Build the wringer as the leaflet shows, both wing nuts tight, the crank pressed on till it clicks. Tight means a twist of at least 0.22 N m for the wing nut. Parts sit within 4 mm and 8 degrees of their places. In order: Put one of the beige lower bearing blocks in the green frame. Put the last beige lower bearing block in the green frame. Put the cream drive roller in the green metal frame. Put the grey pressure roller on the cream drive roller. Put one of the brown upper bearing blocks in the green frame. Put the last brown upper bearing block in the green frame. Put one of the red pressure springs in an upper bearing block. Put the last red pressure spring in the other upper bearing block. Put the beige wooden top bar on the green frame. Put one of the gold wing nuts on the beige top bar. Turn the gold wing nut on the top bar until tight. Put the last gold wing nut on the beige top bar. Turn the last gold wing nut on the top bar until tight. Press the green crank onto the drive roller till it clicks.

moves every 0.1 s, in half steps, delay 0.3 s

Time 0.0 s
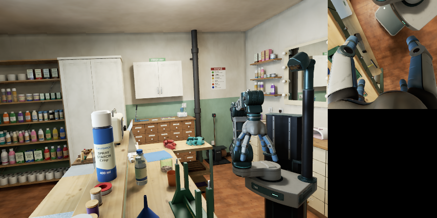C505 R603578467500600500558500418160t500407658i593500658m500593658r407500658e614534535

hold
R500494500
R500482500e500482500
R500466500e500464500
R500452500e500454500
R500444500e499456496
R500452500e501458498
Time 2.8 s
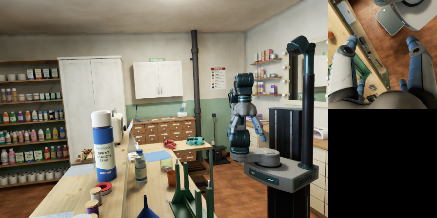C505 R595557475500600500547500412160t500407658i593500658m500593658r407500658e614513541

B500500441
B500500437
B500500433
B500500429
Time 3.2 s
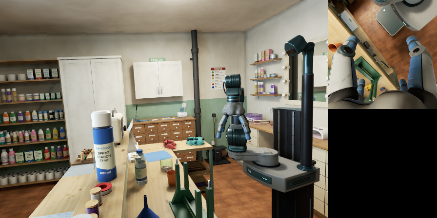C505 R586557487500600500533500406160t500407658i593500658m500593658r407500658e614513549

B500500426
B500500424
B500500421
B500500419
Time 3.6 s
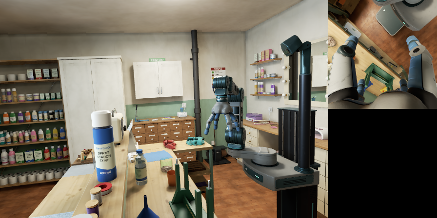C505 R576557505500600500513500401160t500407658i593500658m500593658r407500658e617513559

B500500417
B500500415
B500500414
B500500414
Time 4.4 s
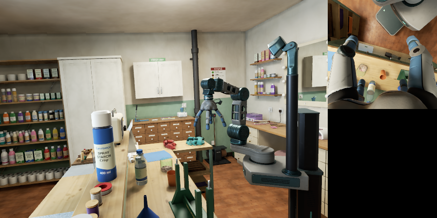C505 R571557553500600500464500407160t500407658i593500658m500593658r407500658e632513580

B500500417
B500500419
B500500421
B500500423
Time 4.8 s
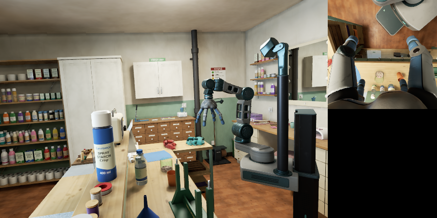C505 R577557577500600500441500419160t500407658i593500658m500593658r407500658e644513588

B500500426
B500500430
B500500434
B500500438
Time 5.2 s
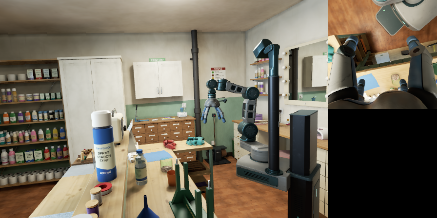C505 R588557597500600500424500435160t500407658i593500658m500593658r407500658e656513592

B500500442
B500500446
B500500451
B500500456
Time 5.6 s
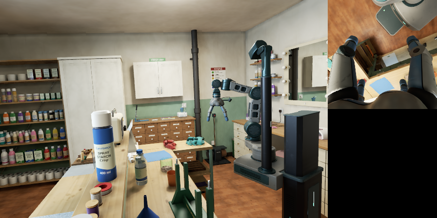C505 R601557611500600500412500452160t500407658i593500658m500593658r407500658e667513593

B500500461
B500500466
B500500471
B500500477
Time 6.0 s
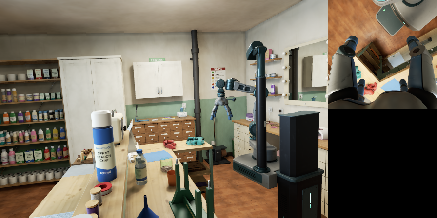C505 R612557620500600500406500465160t500407658i593500658m500593658r407500658e675513592

B500500483
R499500497 B500500489
B500500494
hold
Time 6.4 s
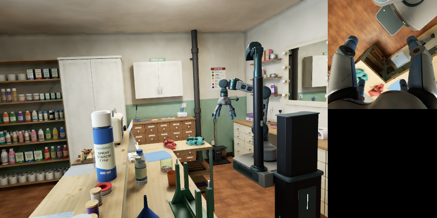C505 R619557624500600500404500473160t500407658i593500658m500593658r407500658e679513591

hold
hold
B500500497
B500500487
B500500474
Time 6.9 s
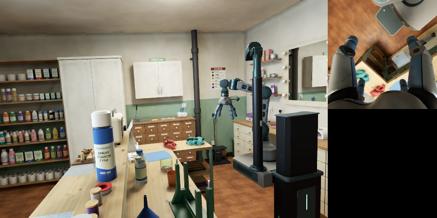C505 R620557624500600500403500474160t500407658i593500658m500593658r407500658e681513591

R502500501 B500500461
B500500450
R502500501 B500500441
B500500434
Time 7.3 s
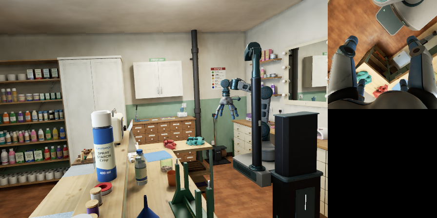C505 R624557627500600500402500479160t500407658i593500658m500593658r407500658e682513590

B500500428
B500500425
B500500423
B500500424
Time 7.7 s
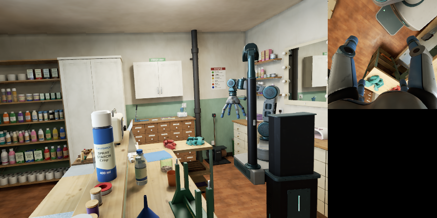C505 R641557633500600500400500497160t500407658i593500658m500593658r407500658e691513587

B500500428
B500500434
B500500441
B500500450
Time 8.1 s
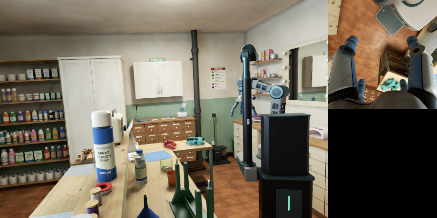C505 R663557636500600500402500520160t500407658i593500658m500593658r407500658e701513580

B500500461
B500500473
B500500486
R497500501
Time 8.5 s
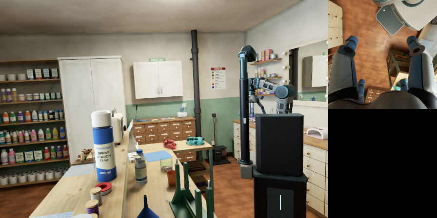C505 R680557635500600500407500537160t500407658i593500658m500593658r407500658e708513573

hold
hold
hold
hold
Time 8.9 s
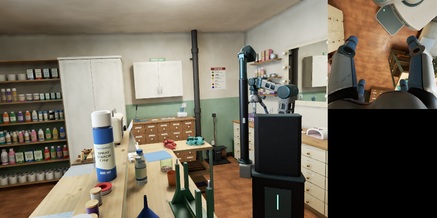C505 R683557635500600500408500540160t500407658i593500658m500593658r407500658e709513571

B503500501
B508500503
B514500505
B520500508
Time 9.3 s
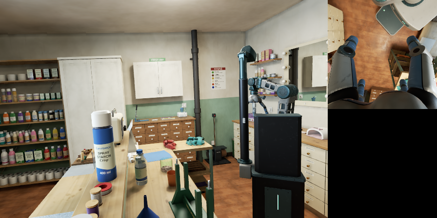C505 R683557635500600500408500540160t500407658i593500658m500593658r407500658e709513571

B526500510
B531500513
B537501515
B542501517
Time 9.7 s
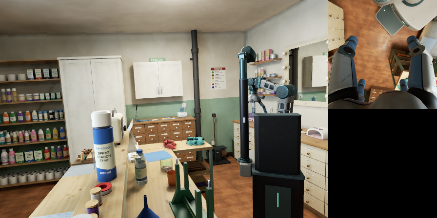C505 R684557642500600500408500539160t500407658i593500658m500593658r407500658e711513577

B546501517
B551501518
B555501520
B559501521
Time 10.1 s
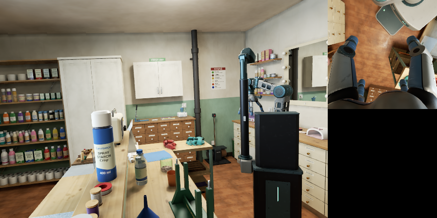C505 R685557658500600500406500534160t500407658i593500658m500593658r407500658e715513593

B562501524
B565502525
B568502526
B570502526
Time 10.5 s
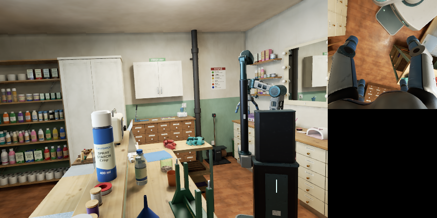C505 R687557682500600500404500528160t500407658i593500658m500593658r407500658e721513618

B572502526
R498500499 B573502527
B573502527
B573502527
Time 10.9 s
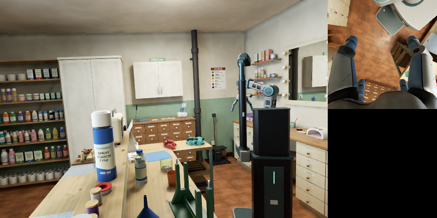C505 R687557711500600500402500520160t500407658i593500658m500593658r407500658e725513650

B573502527
B573502527
B572502527
B570502526
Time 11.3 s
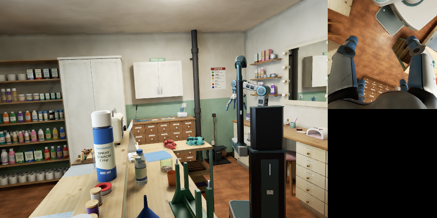C505 R683557742500600500401500512160t500407658i593500658m500593658r407500658e727513684

B567502525
B565502524
B562501523
B558501521
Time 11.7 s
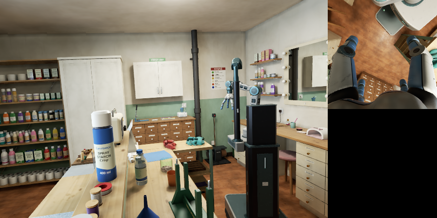C505 R678557771500600500400500504160t500407658i593500658m500593658r407500658e726513718

B554501521
B551501520
R500500500 B546501517
B541501515
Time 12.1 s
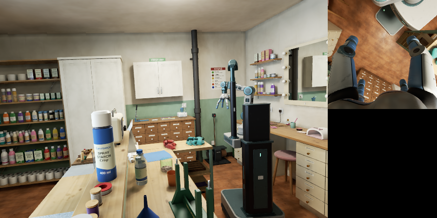C505 R672557796500600500400500497160t500407658i593500658m500593658r407500658e724513747

B536501513
B531501511
B525500508
B519500506
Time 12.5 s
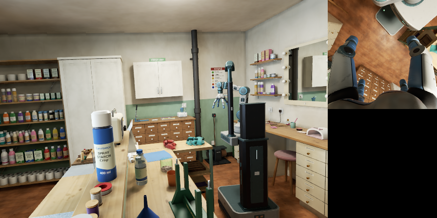C505 R666557814500600500400500491160t500407658i593500658m500593658r407500658e720513769

B514500505
B508500505
B504500504
B505500508
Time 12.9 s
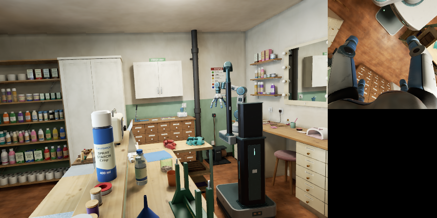C505 R663557824500600500401500489160t500407658i593500658m500593658r407500658e717513781

B513500515
B521501523
B529501529
B536501534
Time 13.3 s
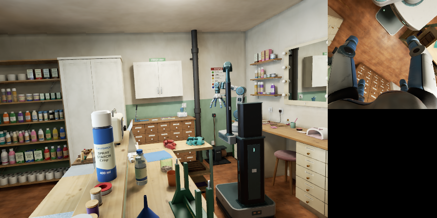C505 R661557826500600500401500487160t500407658i593500658m500593658r407500658e716513784

B543502540
B550502548
B555503553
R497500501 B560503558
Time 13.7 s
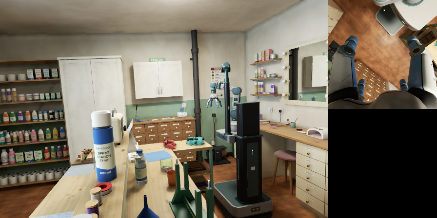C505 R650557836500600500402500478160t500407658i593500658m500593658r407500658e710513798

R498500499 B564504563
B567504565
B569504567
B570505568
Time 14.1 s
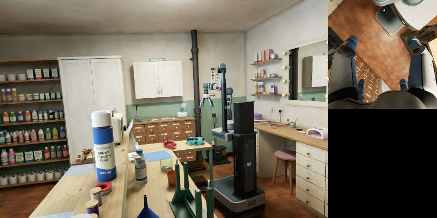C505 R628557851500600500408500462160t500407658i593500658m500593658r407500658e695513822

B570505570
B570505568
B569504566
B566504564
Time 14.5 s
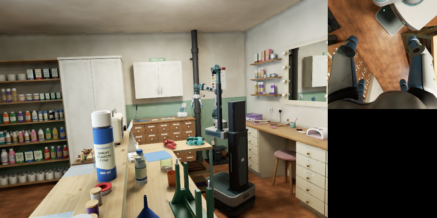C505 R599557864500600500418500443160t500407658i593500658m500593658r407500658e670513850

B563504562
B559504558
B554503552
B548503545
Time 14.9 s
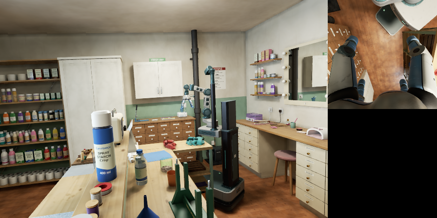C505 R568557870500600500431500428160t500407658i593500658m500593658r407500658e641513871

B542502540
B535502533
B527502525
B520501517
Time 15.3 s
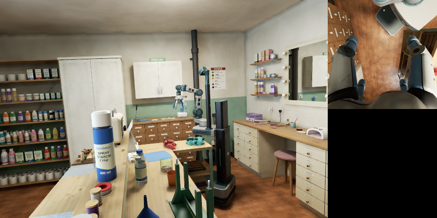C505 R544557871500600500443500418160t500407658i593500658m500593658r407500658e614513884

R504498501 B512501508
B504501503
hold
hold
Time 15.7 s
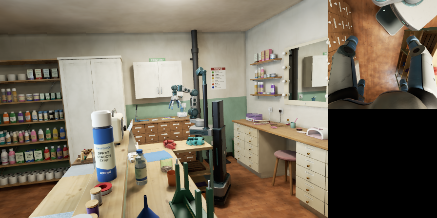C505 R532557870500600500450500414160t500407658i593500658m500593658r407500658e599513889

hold
hold
hold
hold
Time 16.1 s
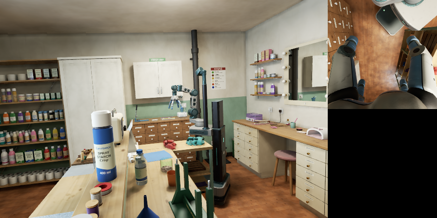C505 R532557871500600500450500414160t500407658i593500658m500593658r407500658e598513889

hold
hold
B500500500
B503500501
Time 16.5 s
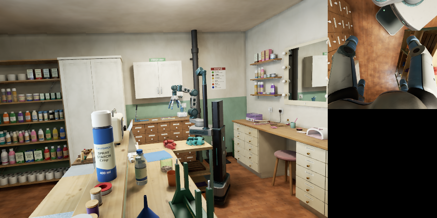C505 R532557870500600500450500414160t500407658i593500658m500593658r407500658e598513889

B507500504
B511500506
B515500507
B520500509
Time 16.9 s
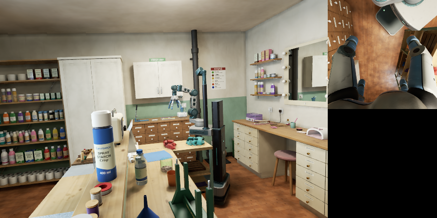C505 R531557870500600500450500413160t500407658i593500658m500593658r407500658e598513889

B524500511
B528500513
B532500516
B536500519
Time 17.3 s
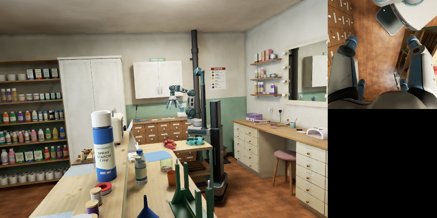C505 R524557870500600500454500411160t500407658i593500658m500593658r407500658e590513892

B540500522
B544500525
B548500528
B551501531
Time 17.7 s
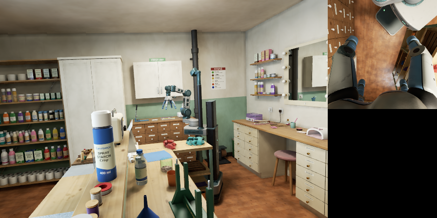C505 R509557870500600500459500409160t500407658i593500658m500593658r407500658e575513896

B554501534
B557501536
B560501538
R498500499 B562502541
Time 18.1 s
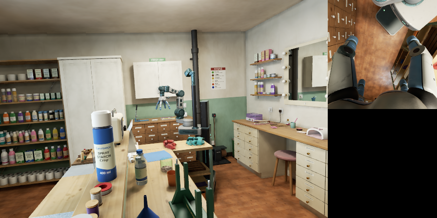C505 R488557870500600500468500405160t500407658i593500658m500593658r407500658e553513901

B564502543
R501500498 B567502544
B569503545
B570503546
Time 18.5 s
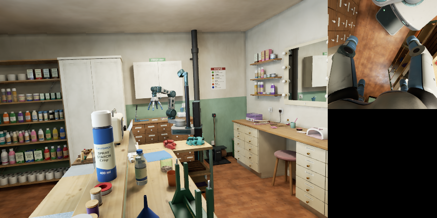C505 R462557865500600500479500402160t500407658i593500658m500593658r407500658e523513904

B572503545
B573503546
B574503548
B575503548
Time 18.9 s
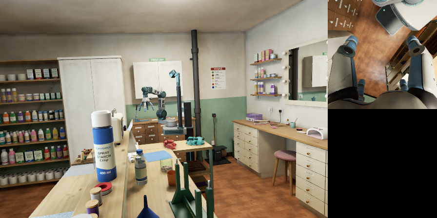C505 R434557856500600500493500400160t500407658i593500658m500593658r407500658e489513903

B575503548
B575504548
B575504548
B574503546
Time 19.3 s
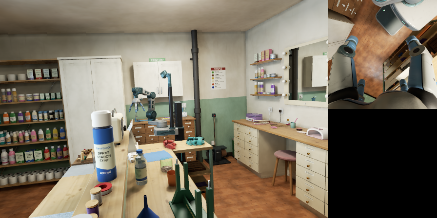C505 R404557843500600500507500400160t500407658i593500658m500593658r407500658e453513897

B573503545
B573503546
R501500498 B572504547
B570503545
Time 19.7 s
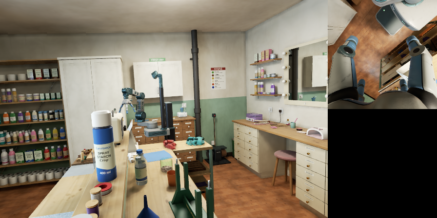C505 R377557825500600500522500402160t500407658i593500658m500593658r407500658e417513886

B568503542
B566503541
B564503541
B562503538
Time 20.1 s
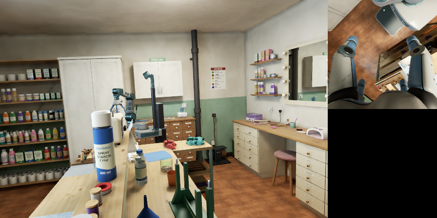C505 R354557805500600500535500406160t500407658i593500658m500593658r407500658e385513870

B560503536
B557502535
B553502532
B550502531
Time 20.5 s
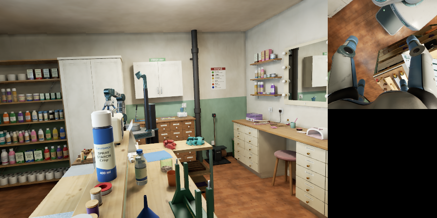C505 R336557784500600500547500412160t500407658i593500658m500593658r407500658e358513852

B547502529
R500500500 B543502525
B539501522
B535501519
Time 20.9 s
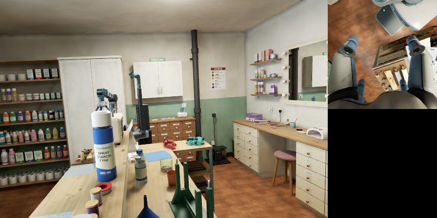C505 R324557765500600500556500417160t500407658i593500658m500593658r407500658e338513835

B531501517
R499500502 B527501515
B523501511
B519500509
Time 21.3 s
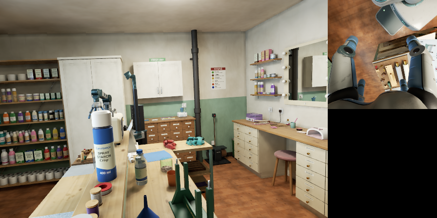C505 R316557750500600500562500421160t500407658i593500658m500593658r407500658e324513820

B515500507
B510500506
B506500504
hold
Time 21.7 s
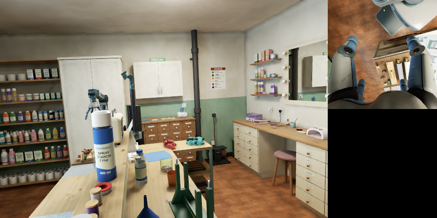C505 R311557742500600500565500424160t500407658i593500658m500593658r407500658e316513812

hold
hold
R498508493502500501500t500503500i497500500m500497500r503500500 B500500500
R495518484504498499500t500512500i488500500m500488500r512500500
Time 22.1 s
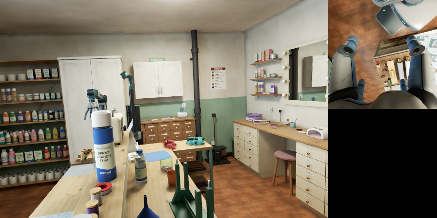C505 R310557740500600500565500424160t500407658i593500658m500593658r407500658e313513809

R492534472508496501500t500512500
R490548461510496501500t500511499i489500499m500489499r511500499
R486564447515496501500t500511499i490500499m500490499r510500499
R481574437516496501500t500512500i489500500m500489500r511500500
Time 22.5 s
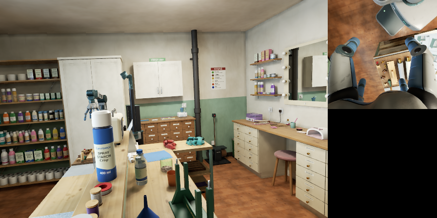C505 R309560738500600502566502425152t500415658i586500658m500586658r414500658e313513807

R480578432516494501500t500513500i488500500m500488500r512500500
R480580434517494499500t500513500i488500500m500488500r512500500
R482582435517494499500t500505500i488500500m500488500r512500500
R482582433516494501500t500505500i495500500m500495500r505500500
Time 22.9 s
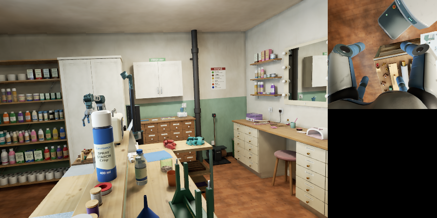C505 R306573727499599514568511428125t500429657i573500657m500573657r427500657e312514792

R482582433515494501500t500503500i495500500m500495500r505500500
R480580432515494499500t500504500i495500500m500495500r505500500
R480580432517494499500t500512499i481500498m500481498r519500498
R482578433516494501500t500505500i494500500m500494500r506500500
